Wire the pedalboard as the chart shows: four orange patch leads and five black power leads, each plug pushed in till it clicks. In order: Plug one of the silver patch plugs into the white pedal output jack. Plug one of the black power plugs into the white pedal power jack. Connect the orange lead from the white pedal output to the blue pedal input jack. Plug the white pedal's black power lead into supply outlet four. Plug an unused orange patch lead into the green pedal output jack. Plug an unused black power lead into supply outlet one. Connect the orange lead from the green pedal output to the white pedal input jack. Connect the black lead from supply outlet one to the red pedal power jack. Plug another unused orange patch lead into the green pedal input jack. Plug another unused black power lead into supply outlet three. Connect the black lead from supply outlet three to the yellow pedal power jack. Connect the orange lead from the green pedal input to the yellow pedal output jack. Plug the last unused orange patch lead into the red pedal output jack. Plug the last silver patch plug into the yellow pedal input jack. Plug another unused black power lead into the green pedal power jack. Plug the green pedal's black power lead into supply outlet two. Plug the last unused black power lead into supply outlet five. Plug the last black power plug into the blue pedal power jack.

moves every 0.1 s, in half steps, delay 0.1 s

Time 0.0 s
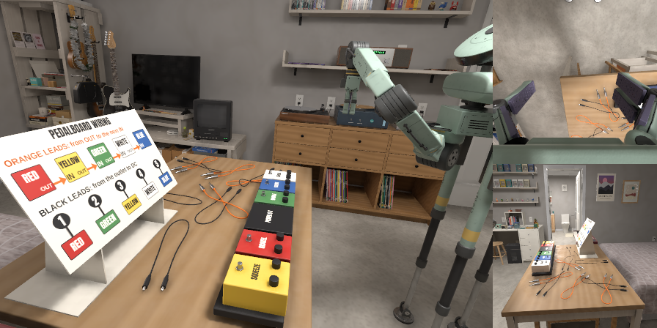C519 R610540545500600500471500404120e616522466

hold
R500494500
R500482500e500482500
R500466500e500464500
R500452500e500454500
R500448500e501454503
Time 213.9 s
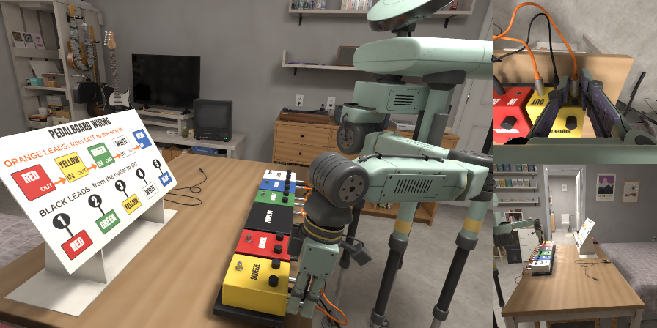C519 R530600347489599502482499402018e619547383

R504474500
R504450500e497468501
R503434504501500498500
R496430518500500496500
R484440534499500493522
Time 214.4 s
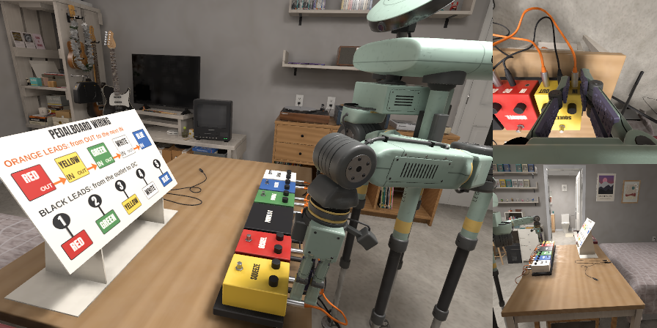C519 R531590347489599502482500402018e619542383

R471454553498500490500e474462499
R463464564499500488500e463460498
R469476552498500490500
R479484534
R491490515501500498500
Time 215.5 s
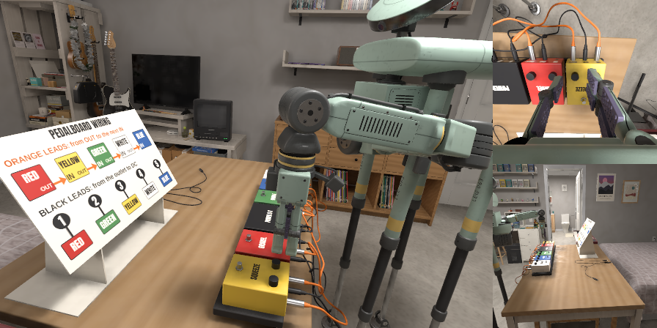C519 R522577362498600500482500402040e610532383

R497502501 B517503458
B523504445
B527504438
B526503439
B525503441
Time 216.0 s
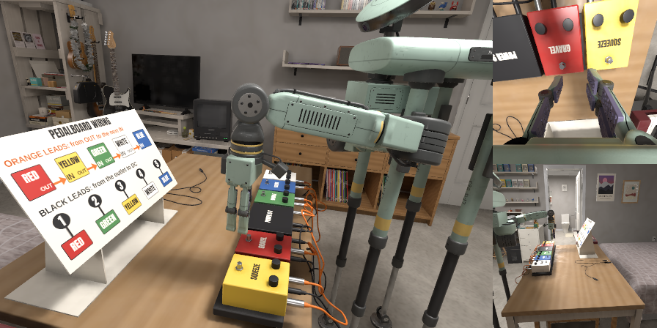C519 R497577381498600501467500406040e588532388

B520503453
B513502468
B505501485
hold
hold
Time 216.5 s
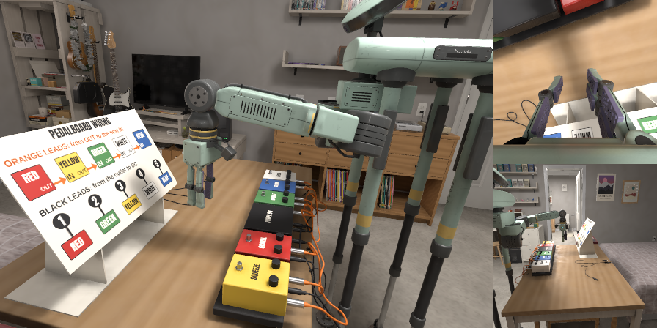C519 R476577404498600500453500412040e566532397

hold
hold
hold
hold
R496502514500498500500
R488504530
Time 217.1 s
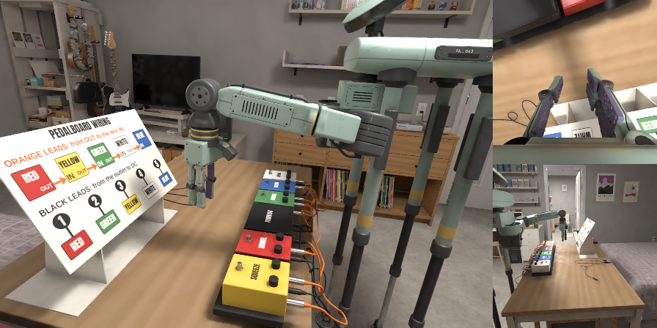C519 R477577404498600501453500412040e567532397

R479506554500496500500
R471508575500492500500e465492508
R466510595500490500500
R464510600501490498500
R461510607501490498500e435492520
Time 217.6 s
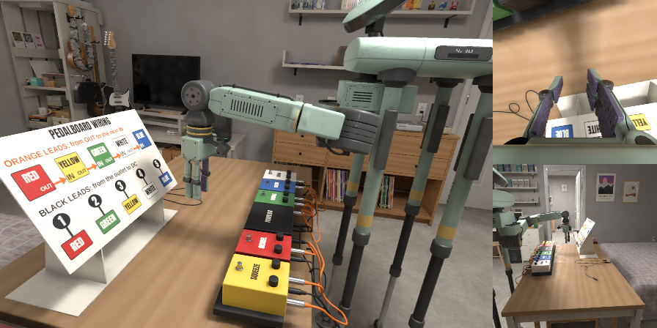C519 R471579419498600500458499409040e559531399

R461512606500490500500e433490524
R461510607500490500500e432492528
R462512604500490500500e427498532
R461512606500490500500e427494538
R459510602502490501500e427496543
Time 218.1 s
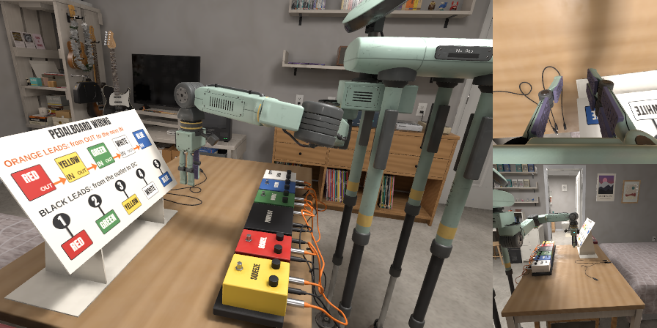C519 R460582448499600500467499406040e540529406

R447510590502492501500e424500548
R434510575500494500500e421504556
R418510552e423508561
R403510536e425512566
R393508525502500501500e426516573
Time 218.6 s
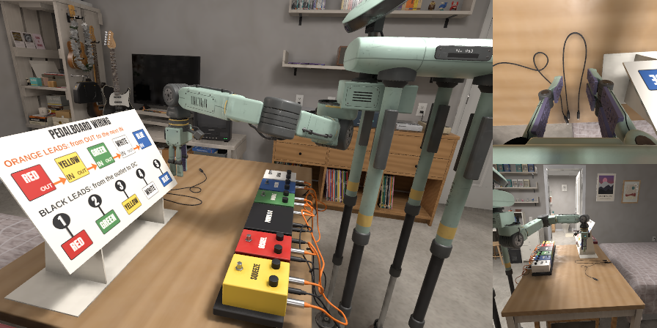C519 R444584470500600500473500404040e519529420

R390508521e425516584
R390510519e427520594
R390512519e433516605
R402518516
R422526512
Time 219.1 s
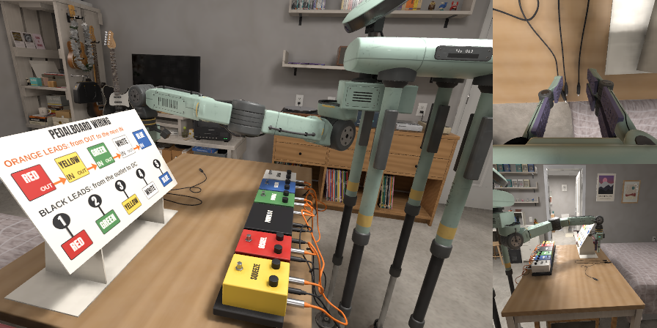C519 R416587476501600501473501404040e499534444

R451536506
R472540502
R486534498
R495524497
R499512497
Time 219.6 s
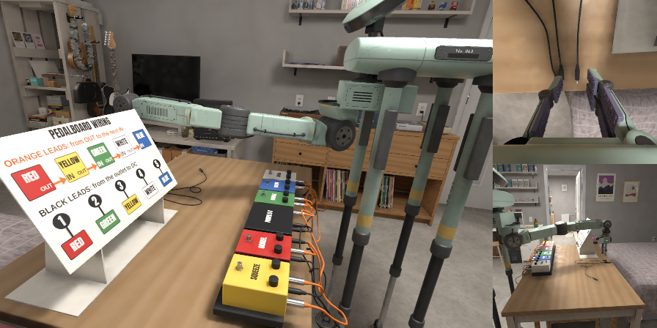C519 R403595478500600501473501404040e492540461

hold
hold
R502504496498500499484
R501512494
R501526494
